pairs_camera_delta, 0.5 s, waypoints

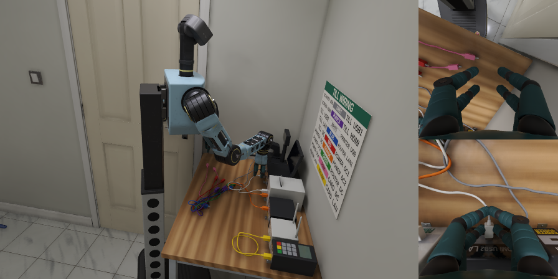R 272 194 1433, -7 91 41, 15 -39 91, 0, tips 19 -3 130, 19 6 131, -19 14 131, -19 -12 131. L 6 54 1579, -6 91 41, -22 -41 88, 31, tips 18 23 131, 19 -24 131, -19 -23 131, -19 23 131. Base. Camera 798, 6 -91 -41

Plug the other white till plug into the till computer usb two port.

R: position x=+6 y=+1 z=+0 grip=+1 thumb thumb_x=+0 thumb_y=+28 thumb_z=-20 index index_x=+0 index_y=-40 index_z=-34 middle middle_x=+0 middle_y=-42 middle_z=-30 ring ring_x=+0 ring_y=+40 ring_z=-31 | L: position x=+0 y=+0 z=+0 grip=-1 thumb thumb_x=+0 thumb_y=+0 thumb_z=-1 index index_x=+0 index_y=+0 index_z=+0 middle middle_x=+0 middle_y=+0 middle_z=+1 ring ring_x=+0 ring_y=+0 ring_z=+0 | base forward=+0 left=+0 turn_left=+0.0
